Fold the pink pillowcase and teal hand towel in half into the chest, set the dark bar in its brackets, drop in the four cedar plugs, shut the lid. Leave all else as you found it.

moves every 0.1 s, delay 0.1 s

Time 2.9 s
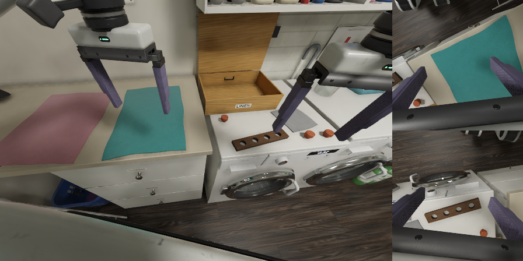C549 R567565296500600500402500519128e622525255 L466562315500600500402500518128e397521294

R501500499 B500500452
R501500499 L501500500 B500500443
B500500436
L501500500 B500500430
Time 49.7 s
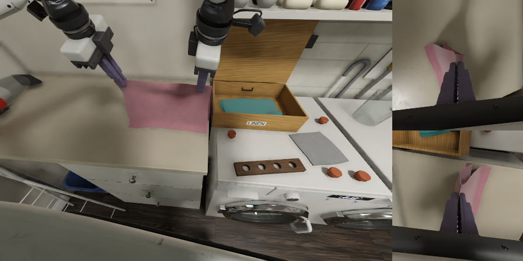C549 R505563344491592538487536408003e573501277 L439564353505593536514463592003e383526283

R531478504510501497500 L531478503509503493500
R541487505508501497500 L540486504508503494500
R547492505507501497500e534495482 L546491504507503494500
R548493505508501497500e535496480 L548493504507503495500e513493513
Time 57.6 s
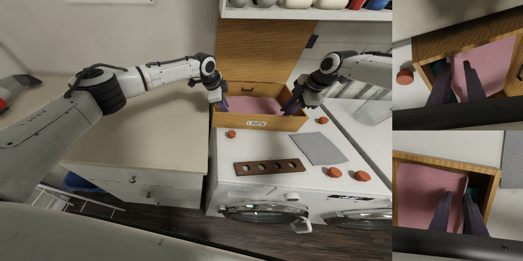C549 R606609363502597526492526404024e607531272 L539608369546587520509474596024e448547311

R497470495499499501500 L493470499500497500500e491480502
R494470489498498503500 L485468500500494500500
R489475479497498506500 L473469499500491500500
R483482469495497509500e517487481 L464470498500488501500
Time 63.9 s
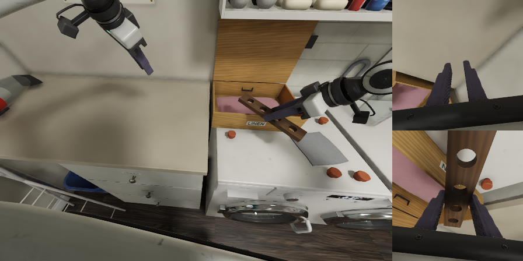C549 R572590342466580549422505437049e628523243 L458558364508587549428471563024e392519290

R501497532502518502500e483485522
R501497532502518501500e483492523
R502497532502518501500e484499523
R502497532502517502500
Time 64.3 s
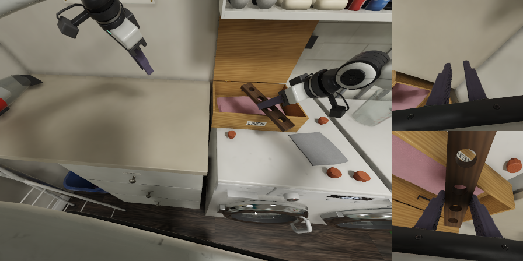C549 R572589356478578559408505460049e622518252 L458558364508587549428471563024e393519290

R502498532502517502500
R502497532502518502500
R502497531502518502500
R502497527502516501500
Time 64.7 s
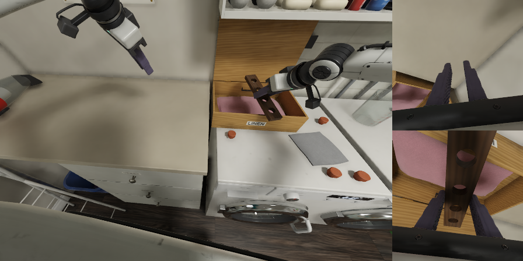C549 R573588371493576565401502486049e613518263 L458558364508587549428471563024e393519290

R501498523502513501500
R501499516502509501500
R501499510501506500500e488498508
R501499504
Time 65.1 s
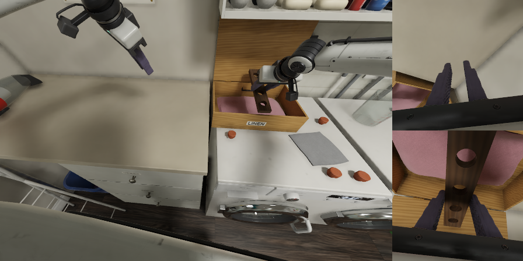C549 R574587381505574567400501506049e604518271 L458558364508587549428471563024e393519290

hold
hold
R501504505
R502508511
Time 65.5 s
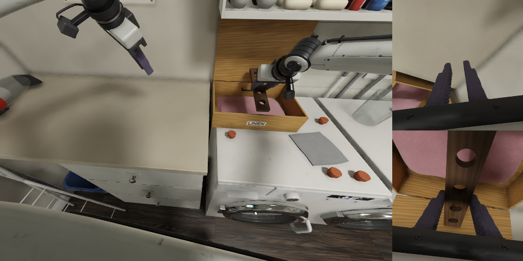C549 R574587382507574567400501509049e602518272 L458558364509587549428471563024e392519290

R501514512501500501500
R501517510
R501520505
R500520501
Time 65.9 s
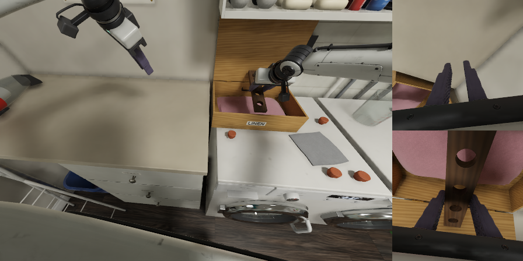C549 R575593387506574567400500509049e600523275 L458558364509587549428471563024e393519290

R500519499
R500518497e498505503
R499512496
R499506495498500500500
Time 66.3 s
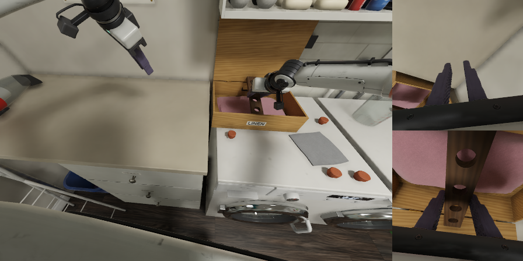C549 R575601386506573568400500509049e599526276 L458558364509587549428471563024e392519290

R500506496495500500500
R500509498493500500500
R500511499492500500500
R500511499492500501500
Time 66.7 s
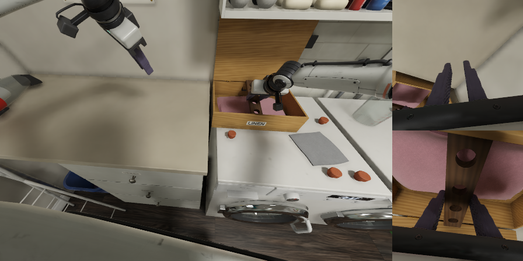C549 R575604385506577563400500509049e598528277 L458558364509587549428471563024e393519290

R500510499493500501500
R500510499494500500500
R500508499495500500500
R500506499496500500500
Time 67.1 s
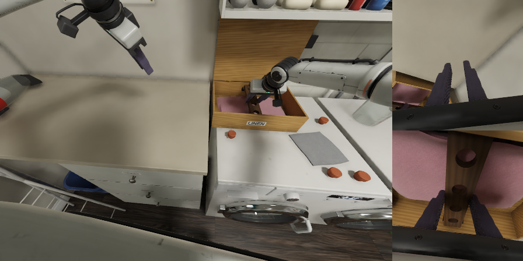C549 R575609386505584554400500509049e594532280 L458558364509587549428471563024e393519290

R500503499498500500500
hold
hold
R500501500500500500517
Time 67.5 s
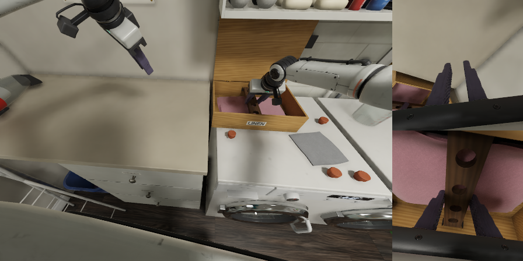C549 R575610386505586551400500509049e592534281 L458558364509587549428471563024e393519290

hold
hold
hold
hold
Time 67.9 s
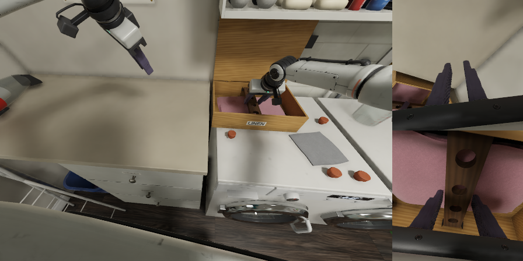C549 R574610386505586550400500509066e591534282 L458558364509587549428471563024e393519290

hold
R500497500
R500493500
R499486498
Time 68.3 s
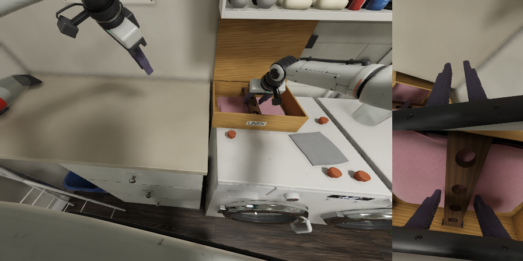C549 R574610386505586551400500509066e592534281 L458558364509587549428471563024e393519290

R497480495499499500500e503485496
R492477489499498500500e506480494
R485477479498496500500e511477490
R478479469497494500500e514476487
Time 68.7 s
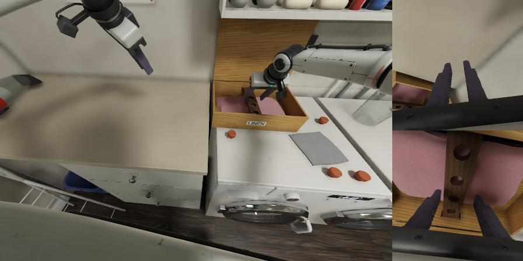C549 R572601382504586550400501507066e593527280 L458558364509587549428471563024e393519290

R473483462496493500500e514477486
R469489457495493500500e512481487
R468493456495493500500e509483488
R468496455495492500500e506485490
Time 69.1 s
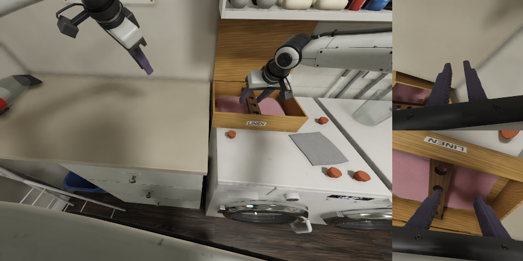C549 R559594365499589546400501496066e599517274 L458558364509587549428471564024e393519290

R468499455495492500500e505487491
R470506459495492500500e502492495
R475515466495492500500e500499499
R482525475495492500500e499507504
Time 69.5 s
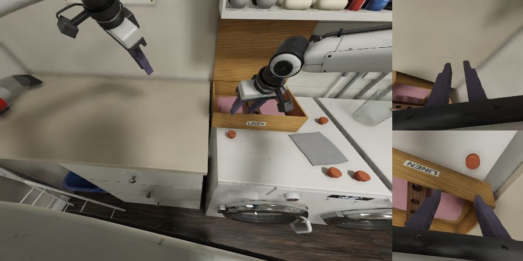C549 R546595347495592540401501485066e602512270 L458558364509587549428471563024e393519290

R489532485495493500500e499513507
R494531492496495500500e499515507
R498524497498496500500e499512505
R499514499
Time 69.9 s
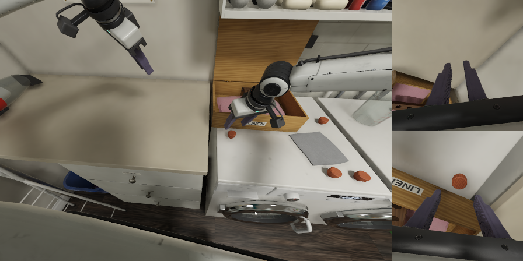C549 R542607340492594534403500476066e601516272 L458558364509587549428471563024e393519290

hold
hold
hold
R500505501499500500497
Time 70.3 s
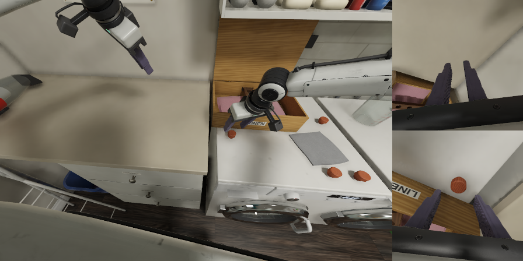C549 R542610340491594533403500474066e601518273 L458557364509587549428471563024e393519290

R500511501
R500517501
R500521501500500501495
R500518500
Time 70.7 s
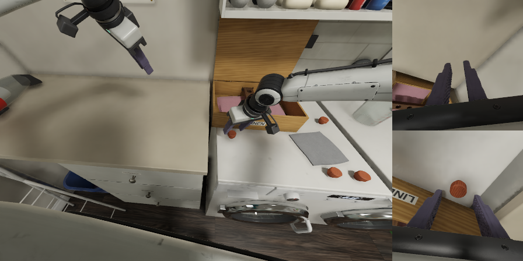C549 R542615341491594532403500474058e600520274 L458558364509587549428471563024e393519290

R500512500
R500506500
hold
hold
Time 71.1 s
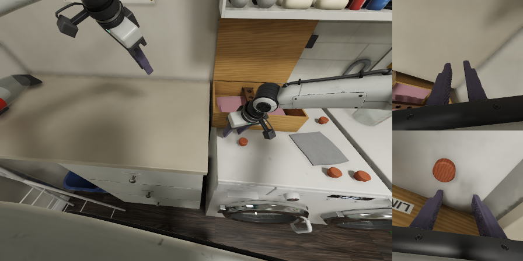C549 R542620341490594532403499474058e600524275 L458558364509587549428471563024e393519290

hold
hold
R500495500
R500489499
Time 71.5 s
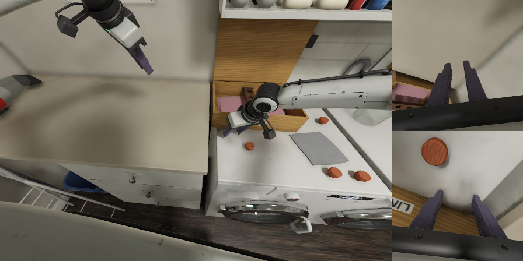C549 R542620341490594532403499474058e600524275 L458558364509587549428471563024e393519290

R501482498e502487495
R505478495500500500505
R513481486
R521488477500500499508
